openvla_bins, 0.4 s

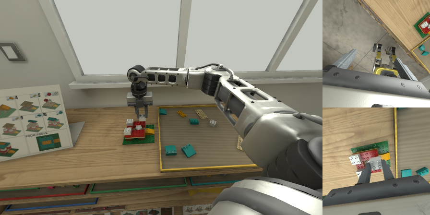R -96 40 545, 0 82 57, 100 -5 8, 31. L -347 27 70, 0 82 57, 84 -31 45, 110. Base. Head -33 35. Camera 460, 0 -82 -57

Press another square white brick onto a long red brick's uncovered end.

122 129 137 128 131 129 2 128 128 128 128 128 128 255 128 128 128 128 128
